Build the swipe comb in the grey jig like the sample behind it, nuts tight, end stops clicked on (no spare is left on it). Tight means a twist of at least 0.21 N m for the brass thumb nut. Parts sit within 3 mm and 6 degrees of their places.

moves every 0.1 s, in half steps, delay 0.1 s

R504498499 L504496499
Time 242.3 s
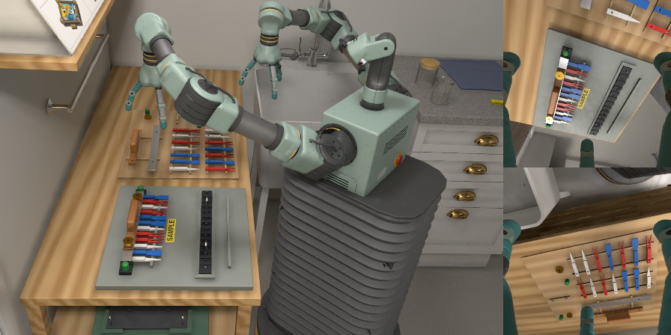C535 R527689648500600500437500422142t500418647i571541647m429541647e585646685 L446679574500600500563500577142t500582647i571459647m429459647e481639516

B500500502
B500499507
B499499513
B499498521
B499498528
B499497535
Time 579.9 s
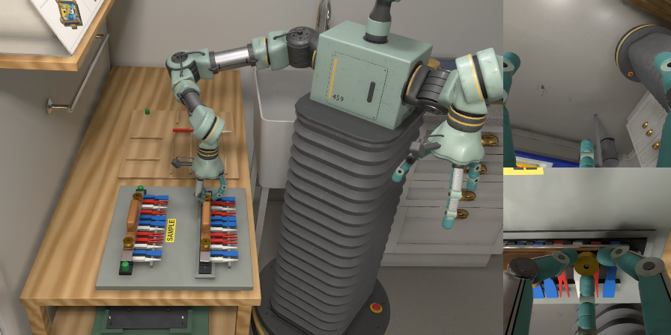C535 R485736550500600500546500589025t500480647i518510647m482511647e462663616 L598639438500600500420500560142t500582647i571459647m429459647e655599476

Rt500507497i495497497m506496497
Rt500515494i487492492m515491492
Rt500519492i482490488m520488489
Rt500517493i483490490m518489490
Rt500516493
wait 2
R500500502500514500500
R500502502500528500500
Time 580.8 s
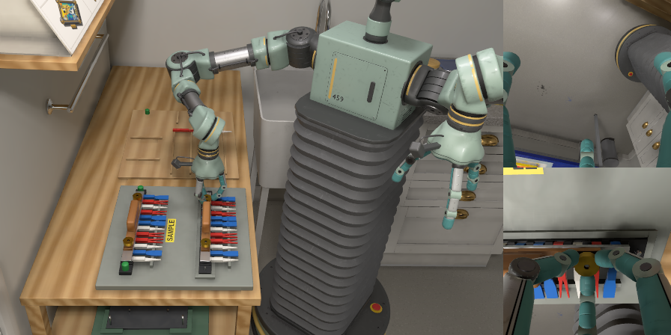C535 R485736550500600500547500589021t500482647i515509646m483510646e462664616 L598639438500600500420500560142t500582647i571459647m429459647e655599476

R500502502500540500500
R501502504500546500500t500518491i481489488m519487489
R501500504500548500500t500520490i478488486m520485487
R501500504502548500500t500521489i474488484m522484486
R501500504502550500500m521484486
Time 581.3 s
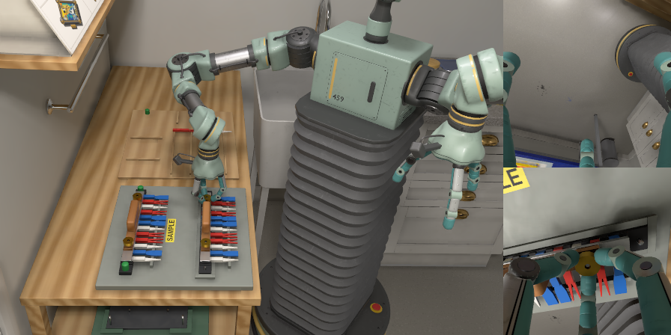C535 R485736550500600500567500574021t500482647i517508646m485511646e462665616 L599639438500600500420500560142t500582647i571459647m429459647e655599476

R501500504500550500500
R501500504500550500500
R501500504500550500500
R501500504500550500500
R501500504500548500500
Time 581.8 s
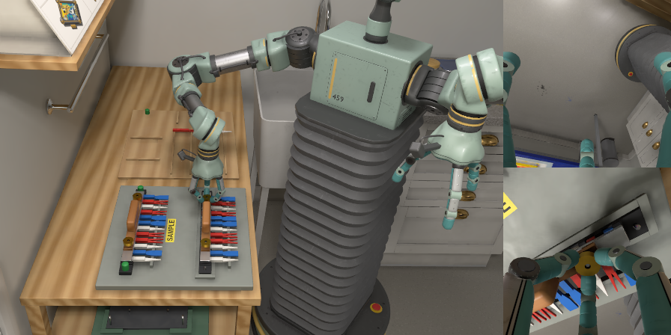C535 R485736550500600500587500550020t500482647i517508646m485511646e463667616 L598639438500600500420500560142t500582647i571459647m429459647e655599476

R501500504500540500500i473489484m520483486
R501500504500530500500
R501500504500524500500i472491483m519481486
R501500504500520500500
R501500504500518500500
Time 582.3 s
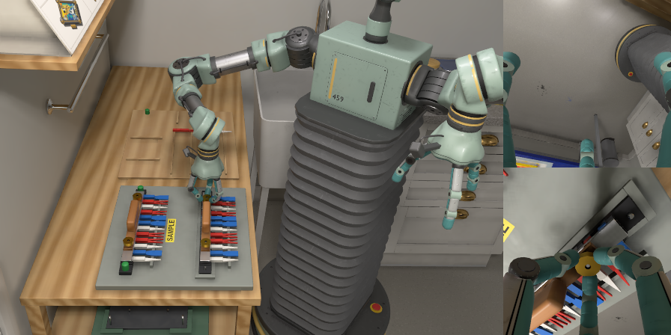C535 R485736550500600500596500529020t500482647i517506646m486512646e463669617 L598639438500600500420500560142t500582647i571459647m429459647e655599476

R501500504500518500500i472493484m518479486
R500500502500526500500
R500500502500534500500
R502500502500530500500i473496485m518478485
hold
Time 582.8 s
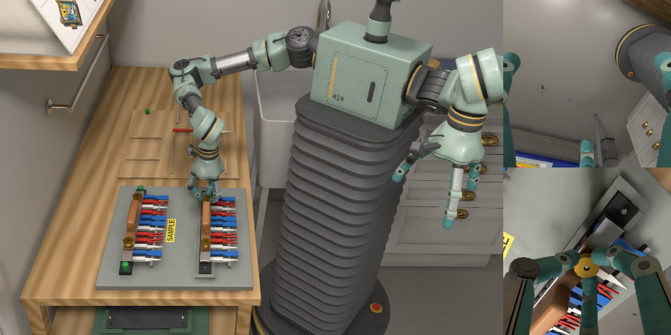C535 R485737551500600500599500514019t500483646i516504645m485512646e464670617 L598639438500600500420500560142t500582647i571459647m429459647e655599476

Rt501521489i473498486m518476485
hold
hold
Rt501521489i472499485m517475484
Rt501516492i479496489m516483488
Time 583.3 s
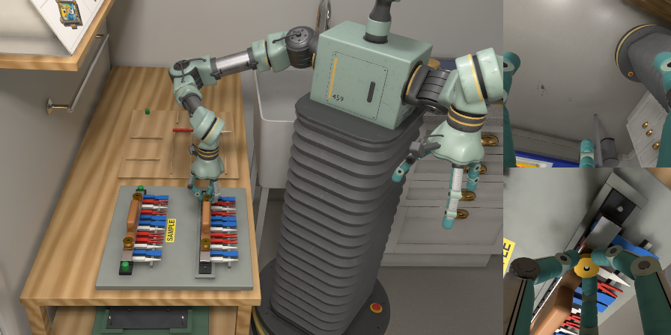C535 R485737551500600500600500508019t500483646i516505645m485512646e464671617 L598639438500600500420500560142t500582647i571459647m429459647e655599476

Rt500506497i492499497m505493497
Rt500499500i501500500m500501500
Rt500498500i502501500m499501500
R500498500t500497500i502502500m497501500
hold
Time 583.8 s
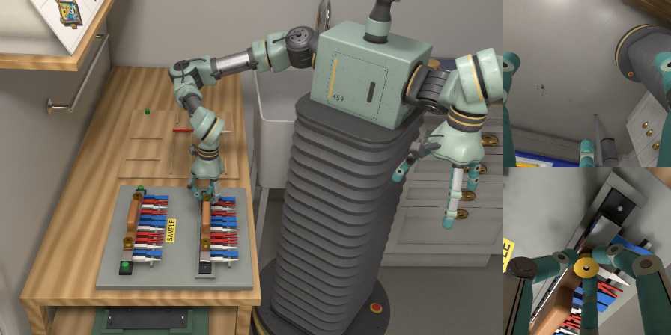C535 R485737551500600500600500508024t500480647i518504645m484514646e464671617 L598639438500600500420500560142t500582647i571459647m429459647e655599476

Ri501502500
Rm501500500
R500498502500494500500
R500496502500462500500t500499500i500502500m500499500
R500494502500424500500i500503501m499498501
R500494502500394500500i500503501m498498501
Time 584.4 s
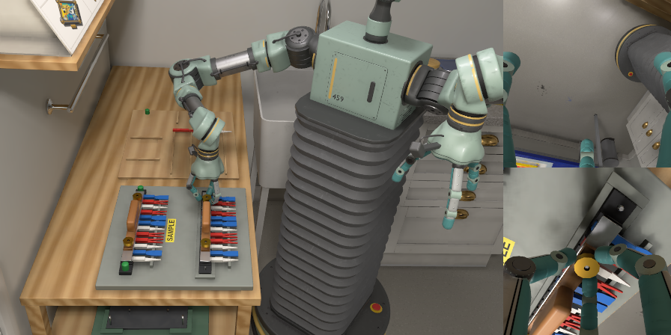C535 R485737550500600501599500512027t500478647i519507645m483514646e464671617 L598639438500600500420500560142t500582647i571459647m429459647e655599476

R502494502500380500500i501503501
R502496502500374500500
R502498502500380498500
R500498502500410498500
R500498502500446500500
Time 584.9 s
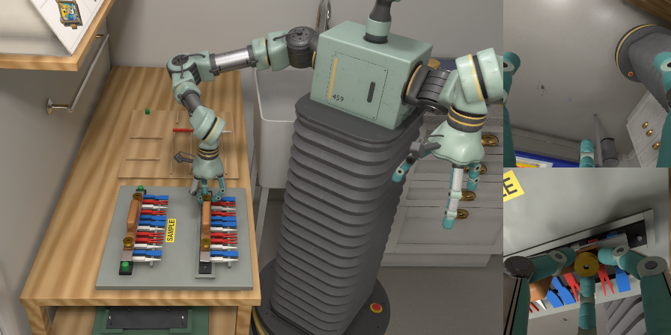C535 R485736550500600500566500575029t500477647i520511646m481512647e462665616 L598639438500600500420500560142t500582647i571459647m429459647e655599476

R500498502500476500500
hold
hold
hold
hold
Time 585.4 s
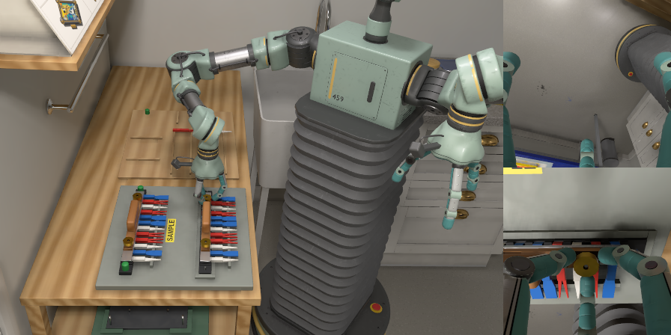C535 R485736550500600501546499589029t500477647i520511646m481512647e462664616 L598639438500600500420500560142t500582647i571459647m429459647e655599476

R500496502498502500500t500505500i496499500m504497500
Ri496498500m505497500
Rt500503500i496498500m505497500
Rt500500499i496498500m501499499
Rt500506498i495497498m507496497
Rt500514494i486492492m517490491
Rt500518492i482490489m521488488
Rt500516492
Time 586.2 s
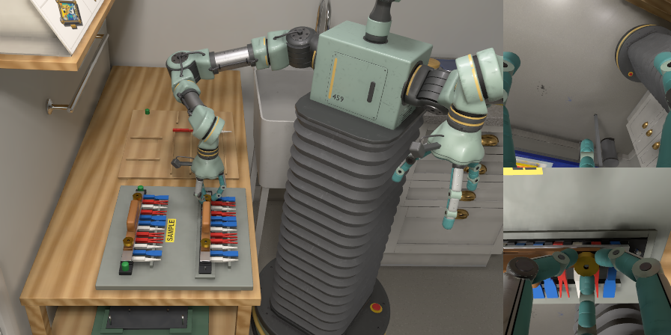C535 R485736550500600500547500588021t500481647i515509646m483510647e462664616 L598639438500600500420500560142t500582647i571459647m429459647e655599476

R502496502i484491490
Rt500516492i483490489m521487487
Rt500518491i480489488m524486485
Rt500520490i478488486m526485483
Rt500521489i477487485m527484482
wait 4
R502494502
hold
hold
R502496502500514500500
R502498502500528500500
R502498502500540500500
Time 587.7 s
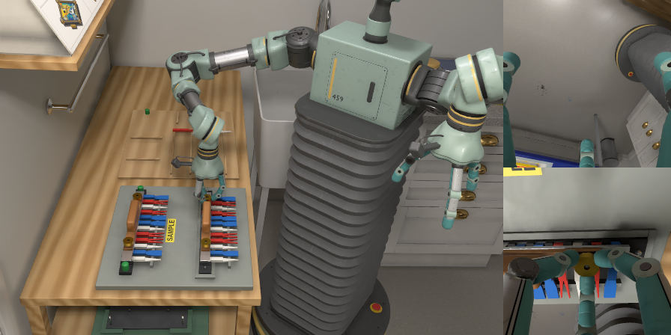C535 R485736550500600500549500587020t500482646i515508646m484510647e462664616 L598639438500600500420500560142t500582647i571459647m429459647e655599476

R502498502500546500500t500518491i479490487m524485484
R502498502500546500500t500514493i482494490m518486488
R500498502500548500500t500515493i480495490m518485488e501502494
R500498502500548500500t500517491i476494487m520482486
R500496502500548500500t500519490i473494485m521480484
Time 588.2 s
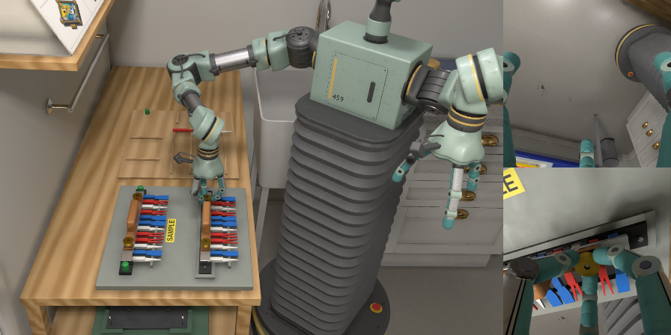C535 R485736550500600500572500569020t500482646i518505646m487512647e462666616 L598639438500600500420500560142t500582647i571459647m429459647e655599476

R500496502500550500500t500520490i472494484m521478483
R502496502500548500500i471495484
R502496502500540500500t500519490i471496484m520476482
R502496502500530500500
R502496502500522500500i470497484m520475482
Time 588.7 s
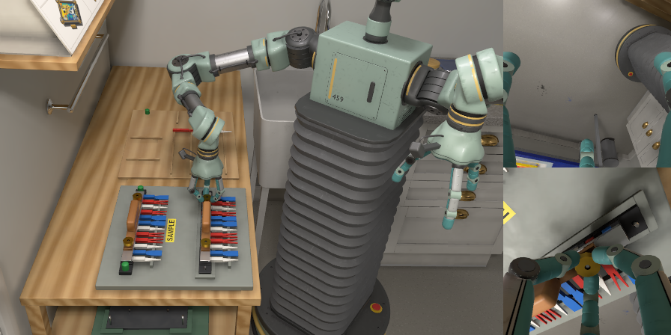C535 R485736550500600500589500545020t500483646i517505645m487513646e463667617 L598639438500600500420500560142t500582647i571459647m429459647e655599476

R502496502500520500500
R502496502500518500500i470498484m519474482
R502496502500518500500
R502496502500518500500i470499484m519473482
R502496502500518500500
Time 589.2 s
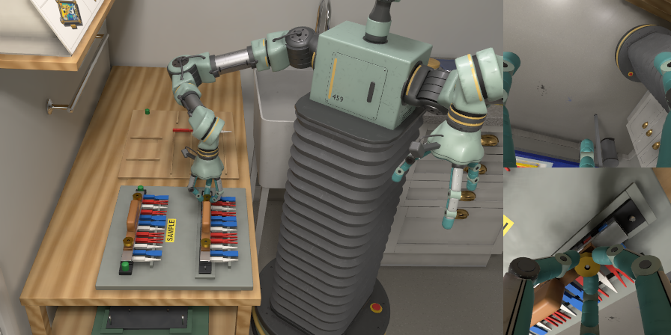C535 R485736550500600500594500534020t500483646i517505645m487513646e463668617 L598639438500600500420500560142t500582647i571459647m429459647e655599476

R502496502500518500500t501519490i469500484m519473482
R502496502500518500500
R502498502500496500500
Rt501519490i469501484m519472481
hold
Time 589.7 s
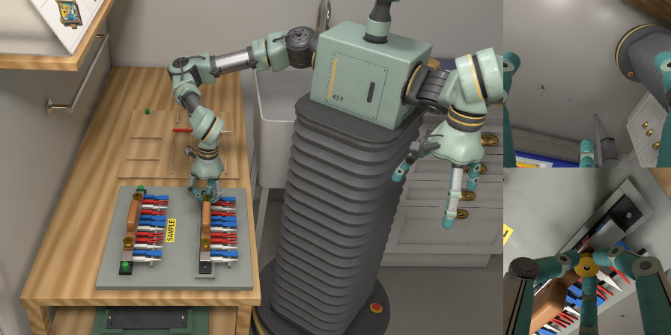C535 R485736551500600500596500528020t500483646i516506645m485512647e463668617 L598639438500600500420500560142t500582647i571459647m429459647e655599476

hold
hold
Rt500511495i485496493m513484491
Rt500501500i498500500m501498500
Rt500499500i501501500m499501500
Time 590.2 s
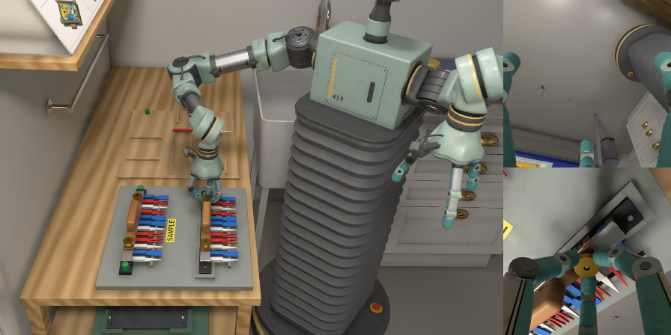C535 R485736551501600500595500531020t500482646i516506646m484511647e463668617 L598639438500600500420500560142t500582647i571459647m429459647e655599476

Rt500498500i501503500m498501500
Rt500497499i502503499m497501499
hold
Ri501502500
Ri500501500
R500486502t500501500i499502500m501497499
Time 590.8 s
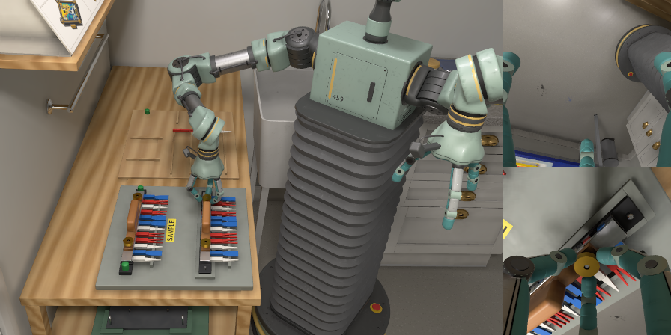C535 R485737550500600500595500531028t500478646i520509645m481513646e463668617 L598639438500600500420500560142t500582647i571459647m429459647e655599476

R499466506t500507498i491497497m509492496
R499448518t500501500i498500500m502497499
R497442541t500507497i491495496m509494496
R492452572500502500500t500496501i504502502m495503502
R487472605500504500500t500496502
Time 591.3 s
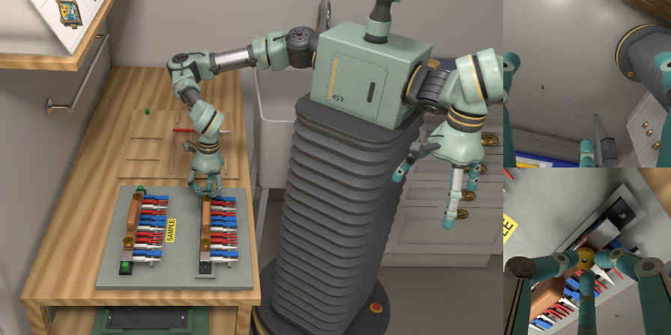C535 R485731552500600500595500531018t500482645i514508644m486508644e462665619 L598639438500600500420500560142t500582647i571459647m429459647e655599476

R485492632500506500500
R484506649500506500500
R483510655500506500500
R483510657500506500500
R483510657
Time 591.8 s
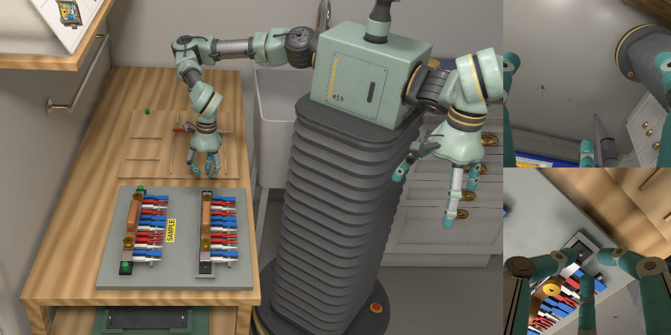C535 R482729575500600500596500528028t500478647i519510646m481511646e464659643 L598638438500600500420500560142t500582647i571459647m429459647e655599476

R483510657500506500500
R483510657
R483510657500506500500
R483510657500506500500
R483512657e573412589
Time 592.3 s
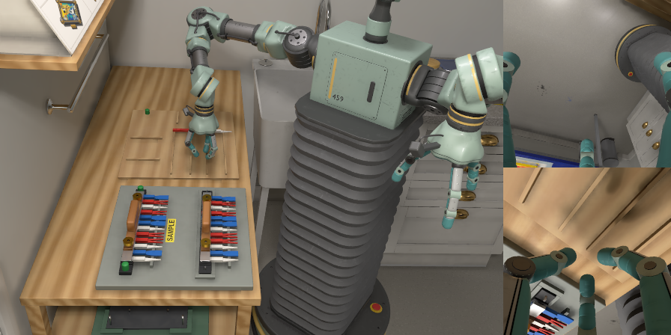C535 R478731605500600499597500524028t500478647i519511646m481511646e474644670 L598638438500600500420500560142t500582647i571459647m429459647e655599476

R483512657502506500500e574418579
R483512657500506500500
R483510657500506502500
R483510659500506502500
R483510659
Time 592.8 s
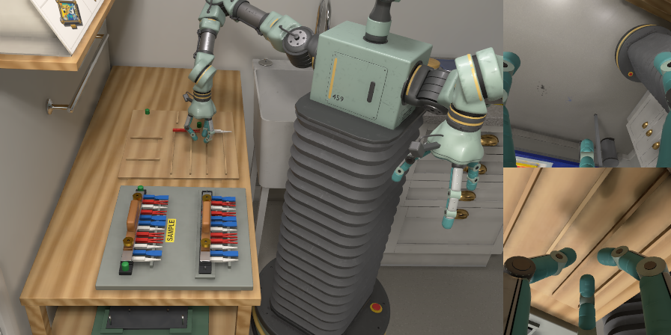C535 R475734634501600499598500521028t500478647i519511646m481511646e488628685 L598638438500600500420500560142t500582647i571459647m429459647e655599476

R483510659500506500500
R483510655500506500500
R484512649e536478521
R484516628502504502500e527492518
R489522597
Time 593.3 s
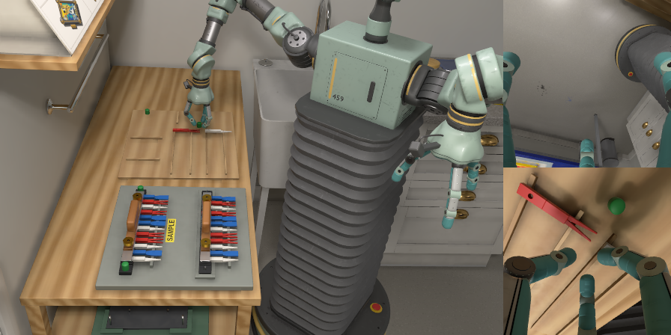C535 R471737664501600499599500517028t500478647i519511646m481511646e498618691 L598638438500600500420500560142t500582647i571459647m429459647e655599476

R494524564
R498516535
hold
hold
hold
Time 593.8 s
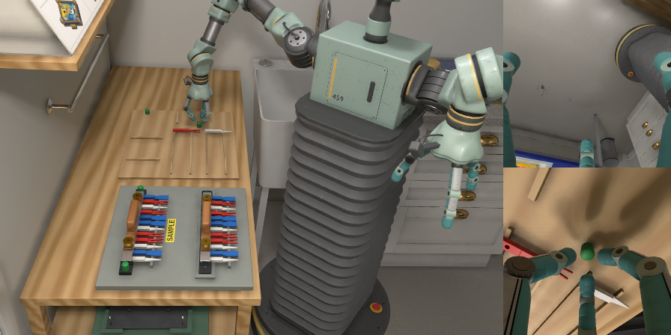C535 R470741677500600500599500516028t500478647i519511646m481511646e500620692 L598638438500600500420500560142t500582647i571459647m429459647e655599476

hold
hold
hold
R502500500
hold
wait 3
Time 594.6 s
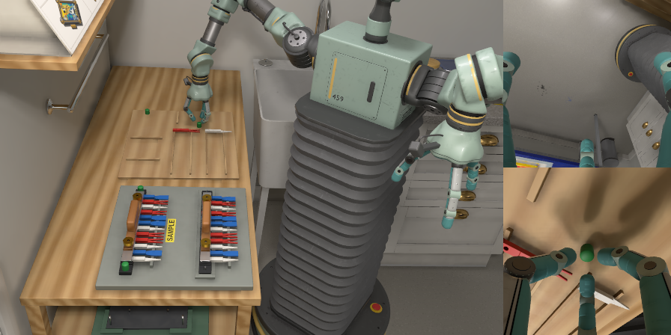C535 R470741677500600500599500516028t500478647i519511646m481511646e500620692 L598638438500600500420500560142t500582647i571459647m429459647e655599476

R502510502498502500500
R502520502
R502526502
R502524500500500500500
R502518500
R502512500
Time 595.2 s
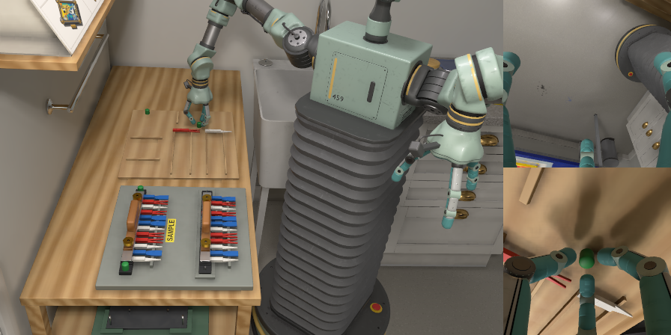C535 R470745677500600500599500516028t500478647i519511646m481511646e498623692 L598638438500600500420500560142t500582647i571459647m429459647e655599476

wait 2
R502498502
hold
Rt500505500i496498500m504498500
hold
Rt500505500m504498500
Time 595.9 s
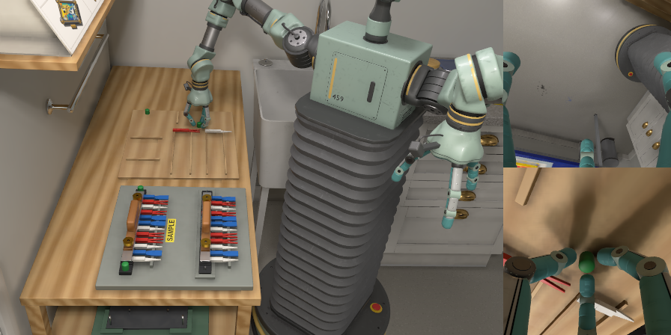C535 R470746677500600500599500516026t500479647i518510646m481511646e497624691 L598638438500600500420500560142t500582647i571459647m429459647e655599476

Rt500505500i496498500m504498500
Rt500505500i496498500m504498500
Rt500505500i496498500m504497500
Rt500502499i499499499m501499499
Rt500506497i493496496m507496496
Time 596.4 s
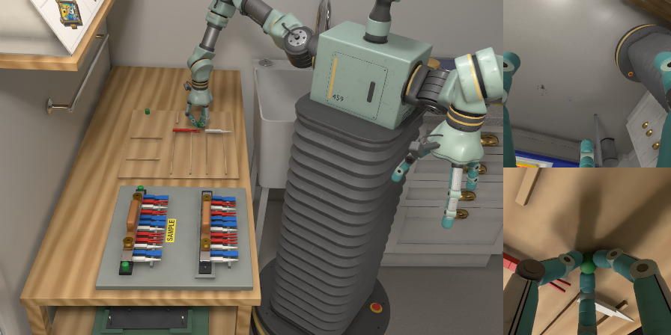C535 R470746677500600500599500516015t500486648i514508647m486508647e497624691 L598638438500600500420500560142t500582647i571459647m429459647e655599476

Rt500511494i487492492m513493492
Rt500514492i484490490m516491490
Rt500509495i489493494m510494494
Rt500508496m510493495
hold
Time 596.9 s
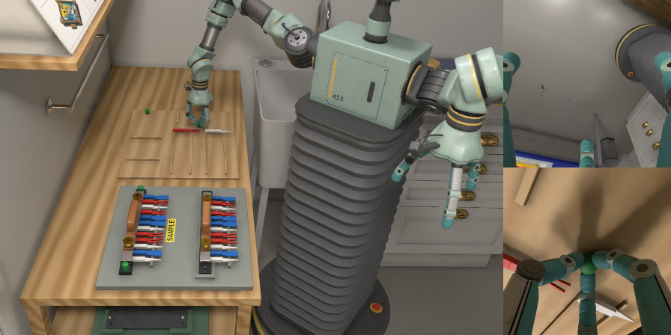C535 R470746677500600500599500516012t500488646i513508646m488508646e497624691 L598638438500600500420500560142t500582647i571459647m429459647e655599476

hold
R503478491
R503462479
R508452448500504500500
R512456413500508500500
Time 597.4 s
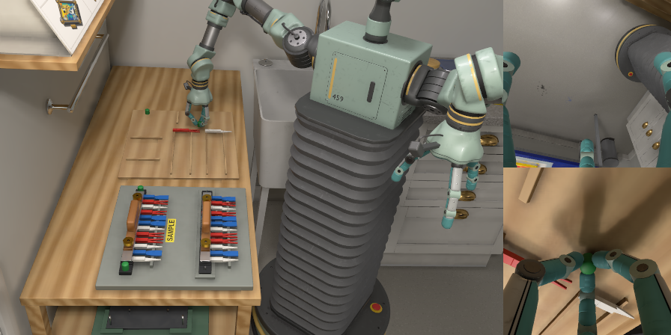C535 R470745676500600500599500516012t500487646i513508646m487508646e498623691 L598638438500600500420500560142t500582647i571459647m429459647e655599476

R515464382500512500500e486500490
R516472364500512500500
R515476354500514500500
R514478350500514500500
R516478349500514500500
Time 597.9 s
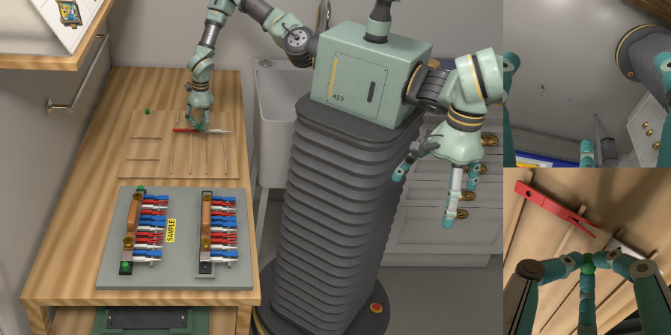C535 R472738655500600500600500509012t500487646i513508646m487508646e495622689 L598639438500600500420500560142t500582647i571459647m429459647e655599476

R516476349498514500500
R518476349498514502500
R518476349498514500500
R518478349500514500500
R518478349500514500500
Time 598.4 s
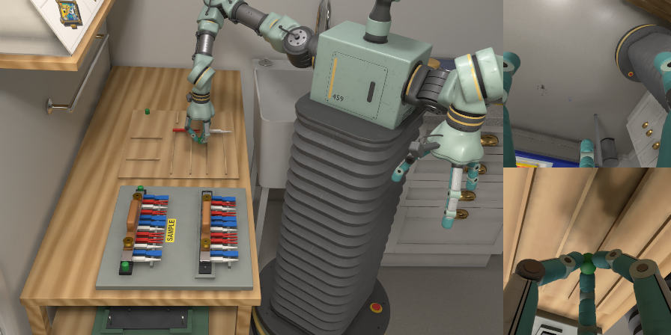C535 R474734627500600500600500500012t500487646i513508646m487508646e484632682 L598639438500600500420500560142t500582647i571459647m429459647e655599476

R518478349500514500500
R518478349498514500500
R516478349498514500500
R518478349500516500500
R518476349500514500500e446564355
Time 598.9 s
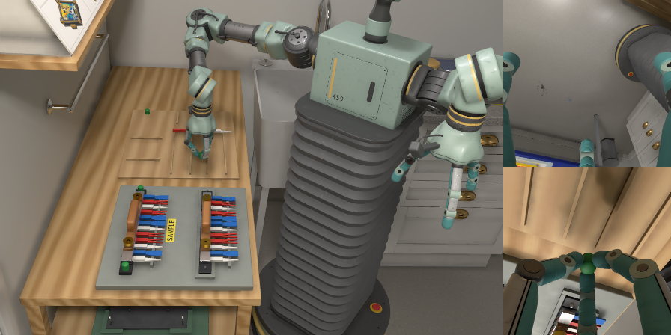C535 R477731598500600500600500491012t500487646i513508646m487508646e471648664 L598639438500600500420500560142t500582647i571459647m429459647e655599476

R518476349500514500500m511494494
R518476349500514502500
R518478349500514502500
R518480349500514500500
R518482349498514500500
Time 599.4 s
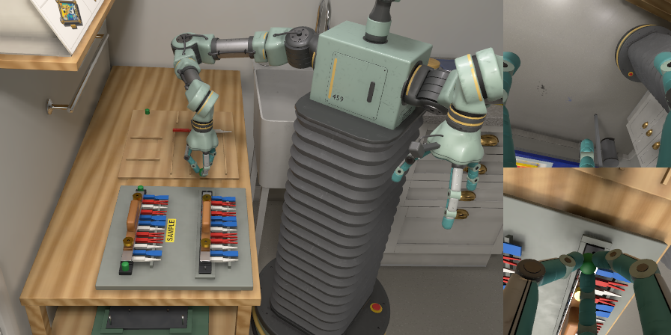C535 R480727569500600500598500481012t500487646i513508646m487508646e462659637 L598639438500600500420500560142t500582647i571459647m429459647e655599476

R518484349498514500500
R518486349498514500500
R518490349498514500500
R518492349500514500500
R518494349500514500500
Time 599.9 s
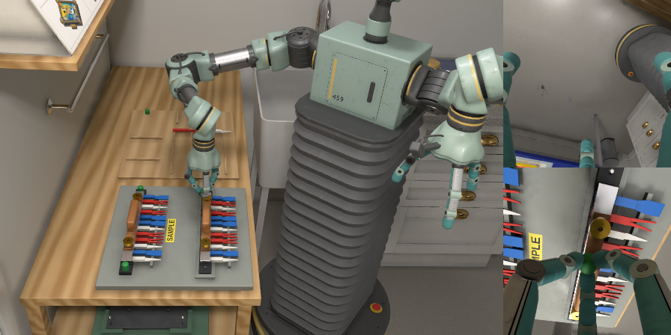C535 R483725540500600500596500472012t500487646i513508646m487508646e462663608 L598639438500600500420500560142t500582647i571459647m429459647e655599476

R516496349500514502500
R516500351498514502500
R515504356498514502500t500509496i488494494m512493494
R516510372498512500500t500510495i487493493m513492492
R513512393498510500500t500512494i485492492m515491491
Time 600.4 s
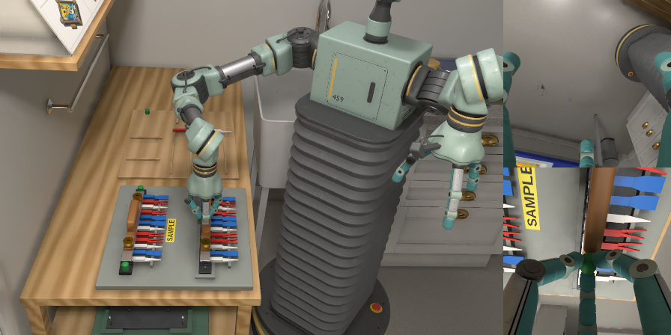C535 R485725511500600500593500463012t500487646i513508646m487508646e471664580 L598639438500600500420500560142t500582647i571459647m429459647e655599476

R511514419498508500500i485491491m516491491
R506516438498508500500
R506522440498508500500t500508496i490494494m511494494
R506532436498508500500
R508536438
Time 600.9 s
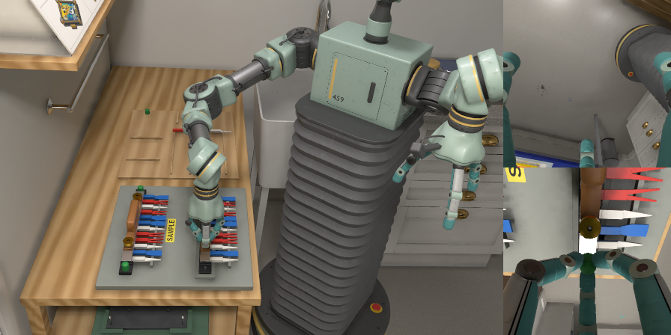C535 R487728493500600500591500458012t500487646i513507646m488508646e481664564 L599639438500600500420500560142t500582647i571459647m429459647e655599476

R507534446500506502500
R504524465
hold
hold
R501498504498500500500
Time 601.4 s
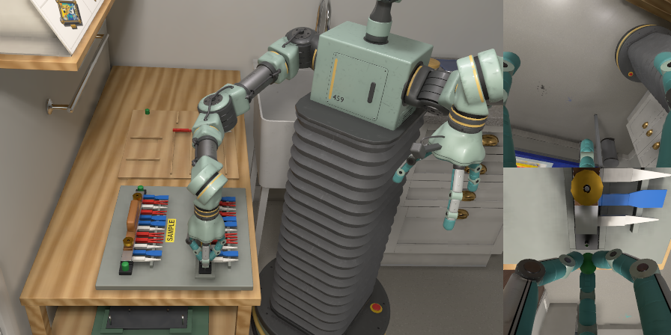C535 R488734483500600501589500455012t500487646i513507646m488508646e491666554 L599639437500600500420500560142t500582647i571459647m429459647e655599476

hold
hold
hold
R499500506
R498504511
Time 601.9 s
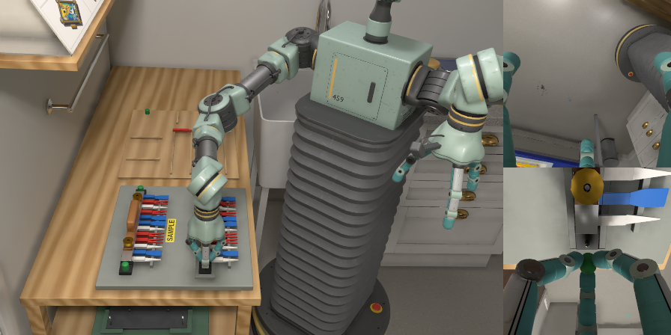C535 R488734483500600500589500455012t500487646i513507646m488508646e491667554 L598639438500600500420500560142t500582647i571459647m429459647e655599476

R497508517
R497510517
R498512514
R500514510
R501514506
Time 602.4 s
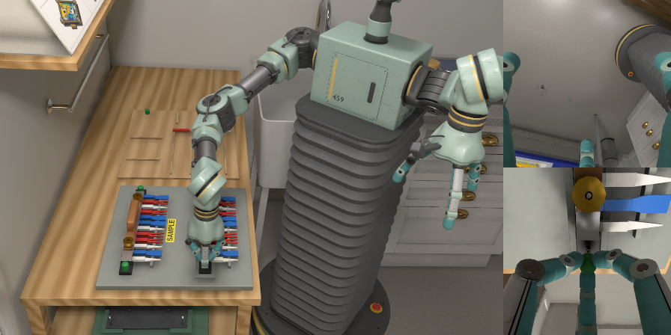C535 R488736485500600500589500455012t500487646i513507646m488508646e490668556 L598639438500600500420500560142t500582647i571459647m429459647e655599476

R501510504
R501508504
R501506504
R501506504
R501504504
